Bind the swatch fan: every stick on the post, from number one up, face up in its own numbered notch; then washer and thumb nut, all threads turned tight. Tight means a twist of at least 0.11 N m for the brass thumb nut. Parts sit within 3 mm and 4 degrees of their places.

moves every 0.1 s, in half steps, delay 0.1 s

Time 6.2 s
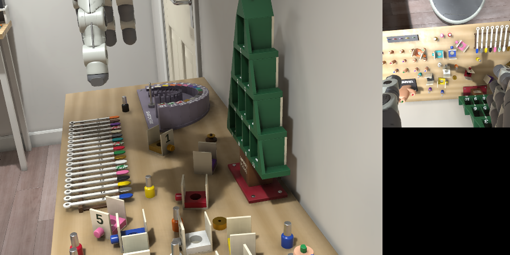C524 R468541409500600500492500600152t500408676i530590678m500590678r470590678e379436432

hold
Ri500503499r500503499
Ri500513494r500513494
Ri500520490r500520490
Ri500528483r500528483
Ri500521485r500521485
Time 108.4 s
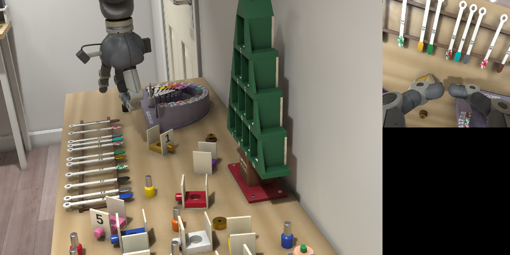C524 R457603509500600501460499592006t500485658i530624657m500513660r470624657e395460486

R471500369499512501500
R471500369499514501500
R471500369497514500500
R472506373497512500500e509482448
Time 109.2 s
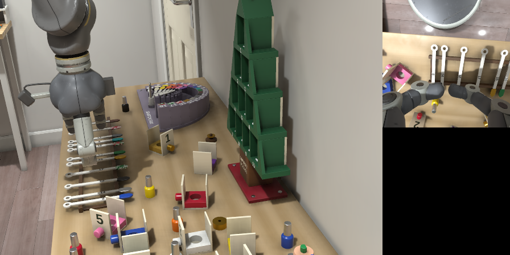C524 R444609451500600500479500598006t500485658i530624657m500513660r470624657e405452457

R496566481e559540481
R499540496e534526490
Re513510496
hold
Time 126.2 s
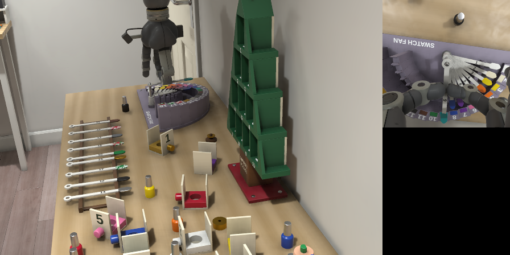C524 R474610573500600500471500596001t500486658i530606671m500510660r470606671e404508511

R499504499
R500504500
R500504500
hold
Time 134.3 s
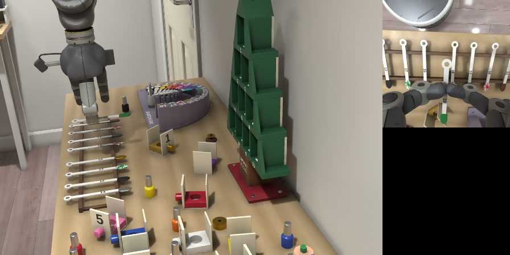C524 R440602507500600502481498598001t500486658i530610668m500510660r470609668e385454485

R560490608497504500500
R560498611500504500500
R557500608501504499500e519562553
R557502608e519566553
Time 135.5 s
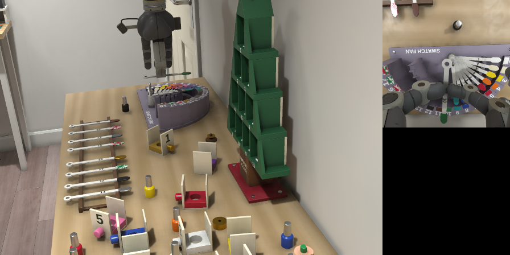C524 R473604570499600499488501599001t500486658i530606670m500510660r470607671e402503510

R507520507
R503516500
R501516499501500499500
R500512500
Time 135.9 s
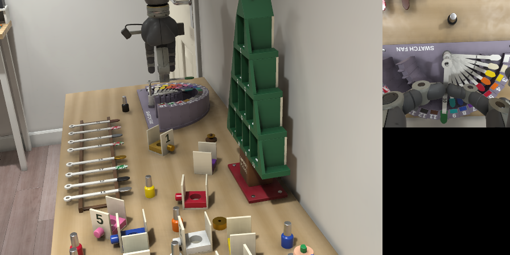C524 R474608571500600500488500599001t500486658i530606670m500510660r470607671e403506511

R500508500
R500506500
hold
hold
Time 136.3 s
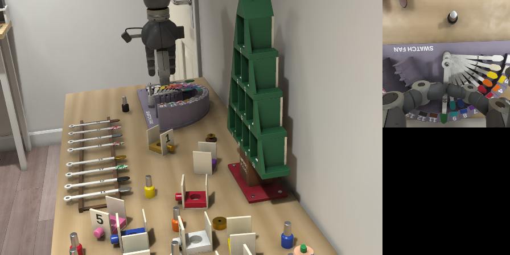C524 R474609571500600500488500599001t500486658i530606670m500510660r470607671e403507511

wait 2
R500500500
hold
R500502500
R500504500
R500504500
R500504500
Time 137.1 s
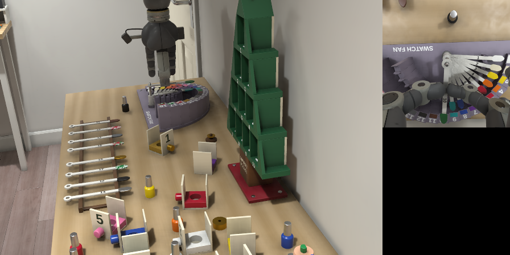C524 R474610571500600500488500599001t500486658i530606670m500510660r470607671e404507511

R500504500
R499504499
hold
R500500500
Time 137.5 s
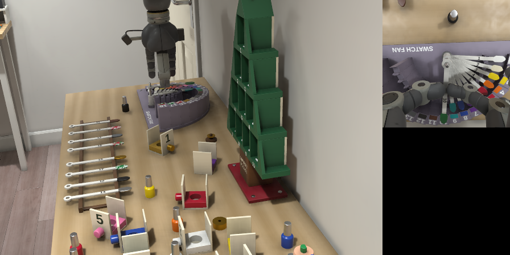C524 R474611571500600500488500599001t500486658i530606670m500510660r470607671e404507511

hold
hold
R500506500
R500512500
R500518500
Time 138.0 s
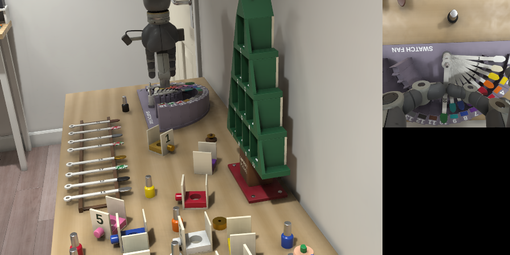C524 R474611571500600500488500599001t500486658i530606670m500510660r470607671e404508511

R500520500
R500516500
R500510500
R500508500
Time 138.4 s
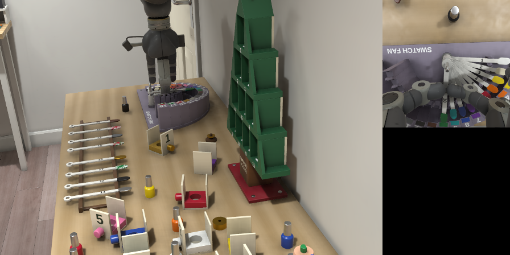C524 R474616571500600500488500599001t500486658i530606670m500510660r470607671e404511511

R500508500
hold
hold
hold
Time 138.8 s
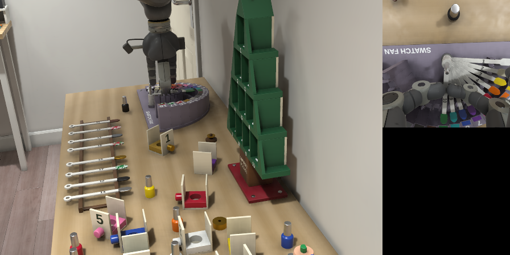C524 R474617571500600500488500599001t500486658i530606670m500510660r470607671e405511511

hold
Rt500501499m500498499
R500500500500502500500t500500501m500499500
Rt500498500m500502500
R500496500t500497500m500503500
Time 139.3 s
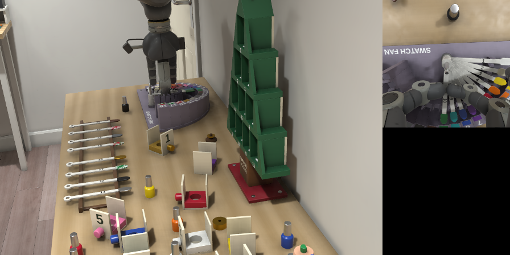C524 R474617571500600500489500599001t500486659i530606670m500510660r470607671e405511511

R499478499t500498500i500504497m500504500r500504497
R499458499t500499500i500511493m500502500r500511492
R494440497i500512492r500514490
R485436490i500510493r500512491
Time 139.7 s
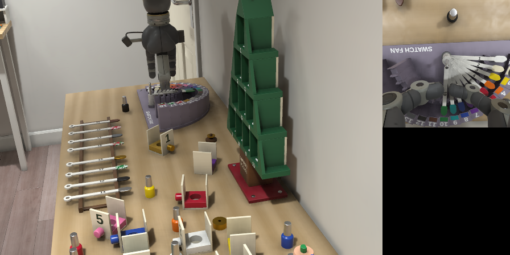C524 R474611571500600500489500599006t500484658i530613666m500514660r470613666e404508511

R463456477500498500500i500509493r500508494e460428501
R439484464r500504496
R424498456499496501500r500502498
R415498450499494501500i500502498r500502498
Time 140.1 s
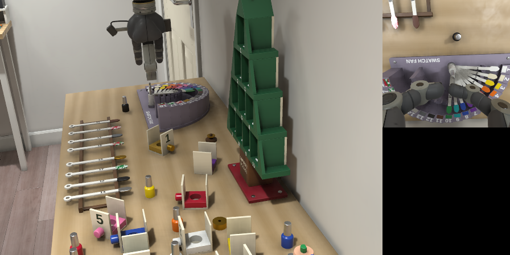C524 R461603564500600501487499599006t500484658i530623658m500514660r470621660e393487510

R409498443r500505496
R395500437497496500500
R390506435497494500500r500502498e436432478
R396516438499494501500e446446480
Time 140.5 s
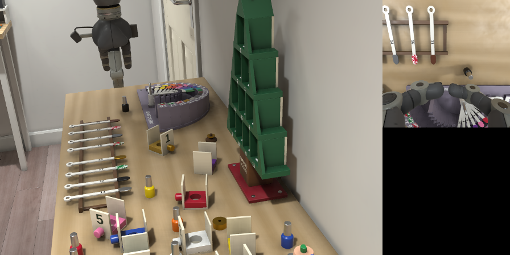C524 R439603551501600501483499599006t500484658i530624657m500514660r470625657e379470504

R413538447499496501500e466472490
R436570461499496501500e490506510
R461580476
R483566488
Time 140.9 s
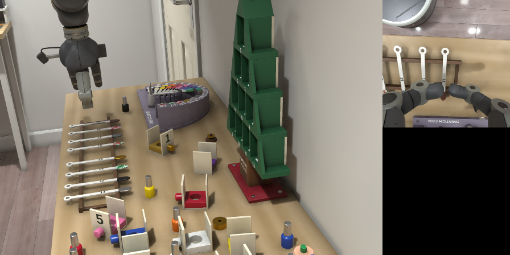C524 R425614542500600500480500598006t500484658i530624657m500514660r470624657e375467504

R497540497
R500516500
hold
hold
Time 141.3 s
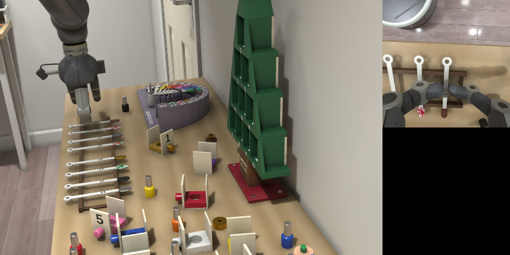C524 R424622541500600500480500598006t500484658i530624657m500514660r470624657e378472507

hold
hold
R499508499503500500500
R499514499504500502500
R501514499
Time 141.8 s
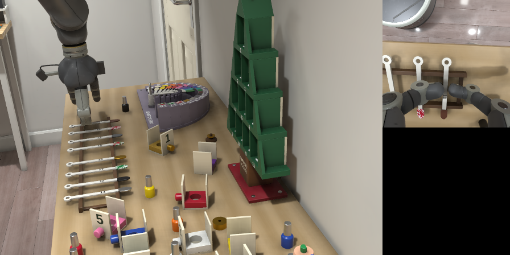C524 R424623541500600502480498598006t500484658i530624657m500514660r470624657e379472507

R500510500
R500506500
R500502500
hold
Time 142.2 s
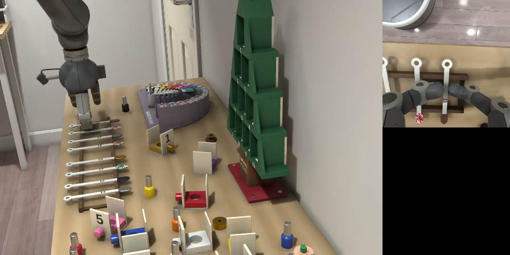C524 R424625541499600502480498598006t500484658i530624657m500514660r470624657e380473507

hold
Rt500505500m500495500
hold
Rt500505500m500494500
Rt500500499m500498499
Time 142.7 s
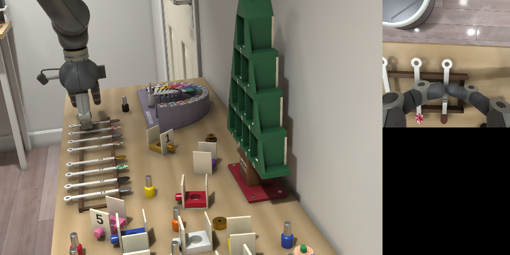C524 R424625541499600502480498598001t500487659i530624657m500511661r470624657e380473507

R500496500i500498502r500498502
R500490500i500497503m500498498r500497503
R500480500t500501499i500496504
R500470500m500499499r500499501
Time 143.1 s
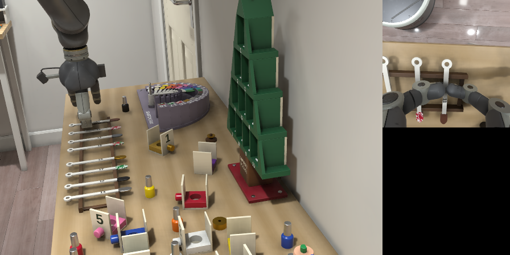C524 R424624541499600502480498598001t500486658i530623658m500510661r470623658e380473507

R500472500
R499486499
hold
hold
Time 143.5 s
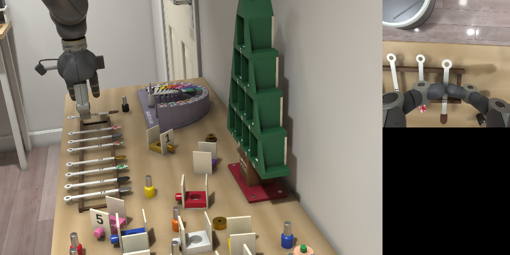C524 R423619541499600502480498598001t500486658i530620661m500510660r470622660e378469505

hold
R507478504t500502498m500497498r500499501
R517454509500502500500t500503498i500497502m500496498r500496503
R538432520500506500500i500495504r500495504
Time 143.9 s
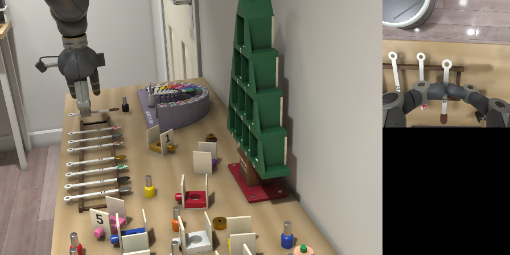C524 R425614542500600502481498598001t500486658i530619662m500510660r470620661e377467503

R560422532500508500500i500494505r500495504e496490493
R582440547500512500500i500493505r500494504
R596470553497514500500i500496503r500495504
R604492556497514500500i500499501r500495503
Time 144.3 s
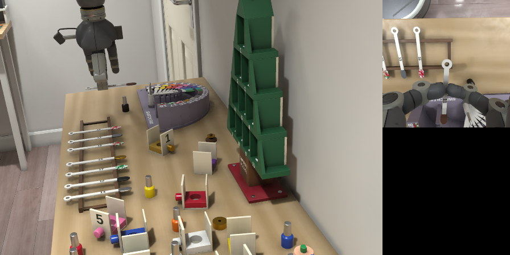C524 R439601550500600502488498599001t500486658i530612667m500510660r470614666e378467503

R604500556500516500500i500498501r500496503
R600500554500514500500i500499500r500499501
R592502551500514500500r500498501e554588520
R579510544501512499500i500497501r500500499
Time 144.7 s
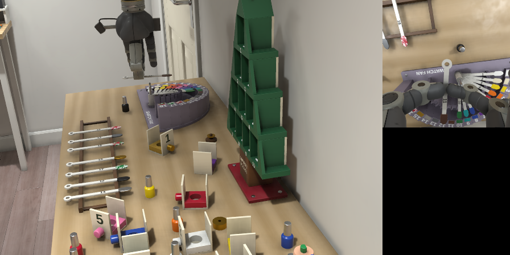C524 R464601564499600500501500600001t500486658i530611668m500510660r470611668e394489510

R564520536500508497500i500495503r500501499
R543522523501506499500i500495503r500498501
R519524512r500495503
R507520504r500496502
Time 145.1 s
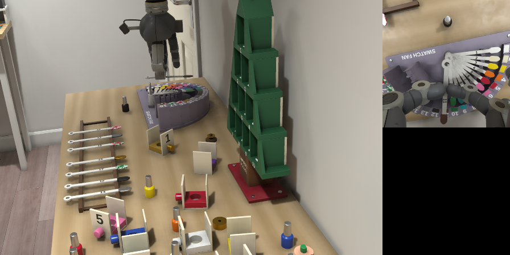C524 R474605569499600499506501600001t500486658i530606670m500510660r470609669e401502511

R501518501r500497501
R501514501
R500512500
R500508500
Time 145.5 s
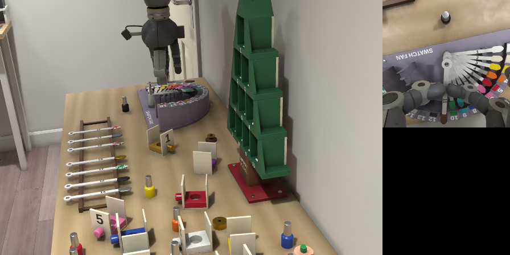C524 R474609569500600500505500600001t500486658i530606671m500510660r470605671e402505511

R500506500
hold
hold
hold
R499502499
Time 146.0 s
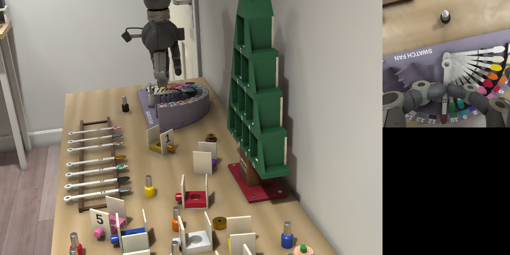C524 R474609569500600500505500600001t500486658i530605671m500510660r470605671e403506511

hold
R500502500
R500502500
R500504500
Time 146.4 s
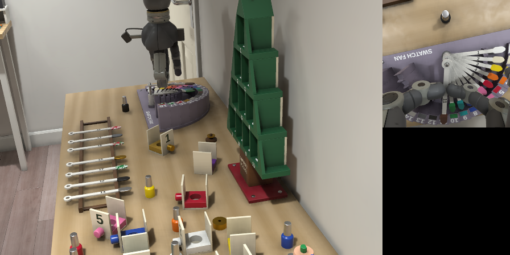C524 R474610569500600500505500600001t500486658i530605671m500510660r470605671e402506511

R500504500
R500504500
R500504500
hold
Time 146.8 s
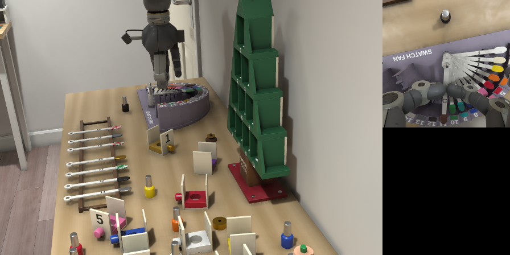C524 R474611569500600500505500600001t500486658i530605671m500510660r470605671e403506511

hold
hold
R501506499
R501512499
R500516500
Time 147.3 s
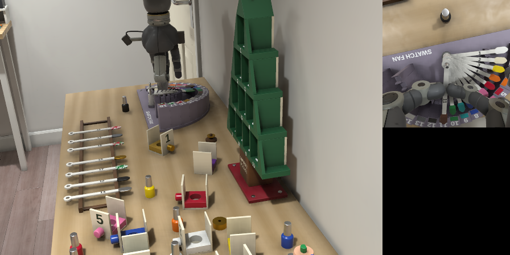C524 R474613569500600500505500600001t500486658i530605671m500510660r470605671e403507511

R500516500
R500514500
R500510500
R500508500
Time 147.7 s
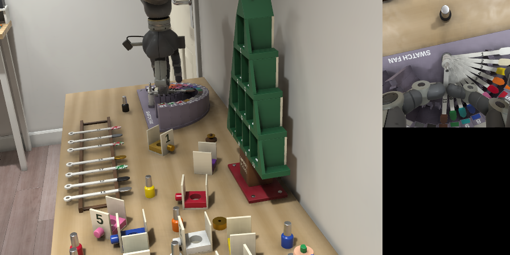C524 R474616569500600500505500600001t500486658i530605671m500510660r470605671e403509511

R500506500
hold
hold
Rt500502499m500497498
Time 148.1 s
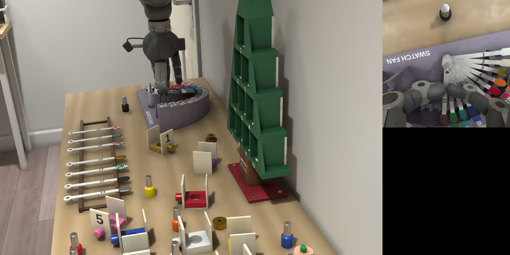C524 R474616569500600500505500600001t500486658i530605671m500510660r470605671e404510511

R500500500500502500500t500501500m500499500
Rt500499500m500501500
R499496499t500498500m500502500
R499478499t500497500m500503500
R499458499t500498500i500507496m500503500r500507496
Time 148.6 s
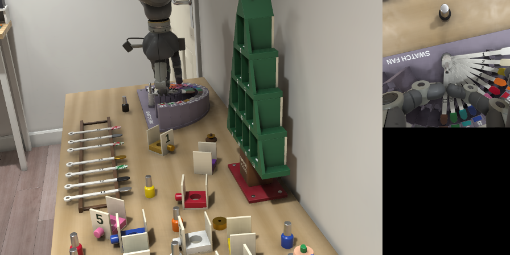C524 R474616569500600500506500600002t500486658i530605671m500511660r470605671e403509511

R499442493i500513491r500513492
R495438483i500514490r500515490
R487460460500498500500i500511491r500511492
R480486434500496500500i500507494r500507494e471432489
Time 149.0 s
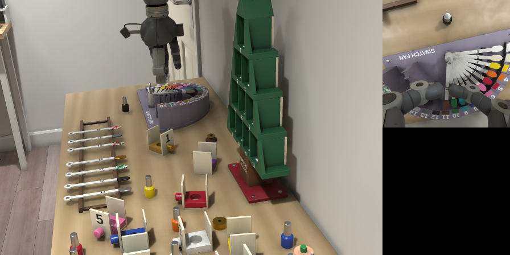C524 R474605567500600501506499600006t500484658i530616664m500514660r470616664e401500510

R470498413499494501500i500505496r500504496e468426483
R467498400497492500500
R464498391497492500500r500502498
R462500385499492501500
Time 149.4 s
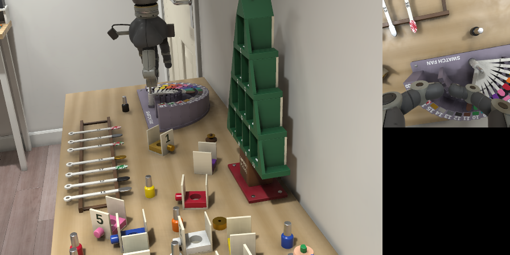C524 R468603549500600501501499600007t500484658i530625657m500514660r470623658e395483506

R462500383499492501500
R462500383499492501500
R462500383499494501500
R462500383499494501500e493452452
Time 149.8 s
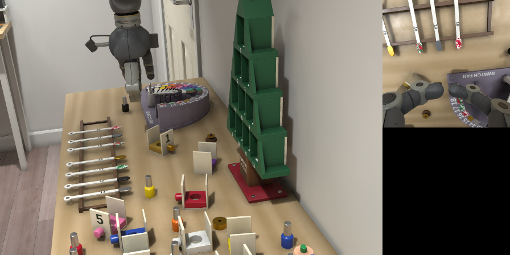C524 R458603521501600501494499600007t500484658i530625657m500514660r470624657e392463491

R462500383499492501500
R462500383499492501500
R463500384499492501500
R463500384499492501500
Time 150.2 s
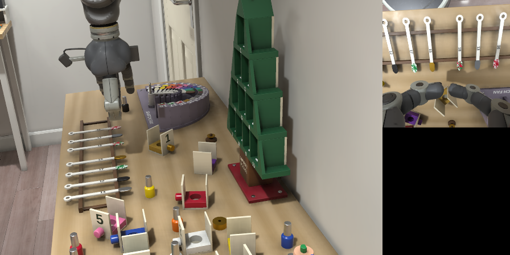C524 R449603494500600501488499599007t500484658i530625657m500514660r470624657e392453478

R464508388497492500500
R465520396497494500500e516488458
R472548417499496501500
R482574443499496501500
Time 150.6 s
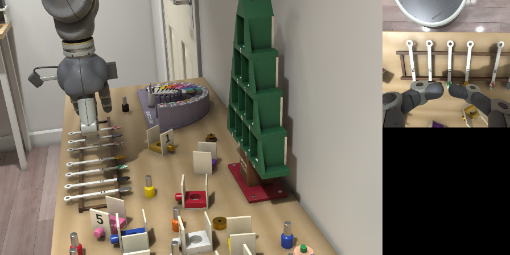C524 R442606470501600501483500599007t500484658i530625657m500514660r470624657e397451467

R491576467
R495560488
R497532497
hold
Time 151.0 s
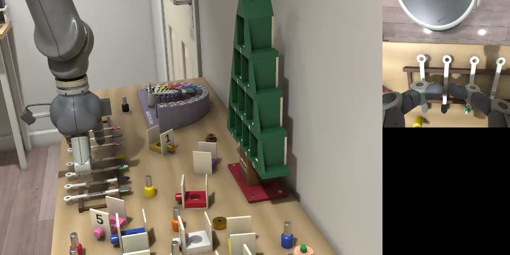C524 R440620464500600500481500598007t500484658i530625657m500514660r470624657e408457465

hold
hold
hold
R500508500503500500500
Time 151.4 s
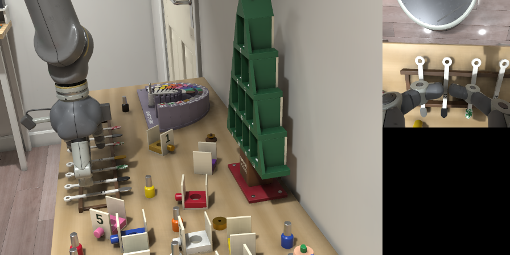C524 R440621464500600500481500598007t500484658i530625657m500514660r470624657e409458465

R500516500506500500500
R500516497504500502500
R500510500
hold
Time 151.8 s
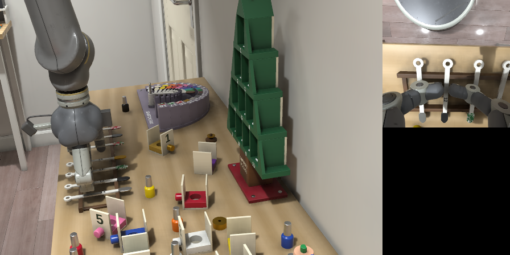C524 R440625464499600502481498598007t500484658i530625657m500514660r470624657e413460461

R500500500
hold
hold
Rt500504500m500495500
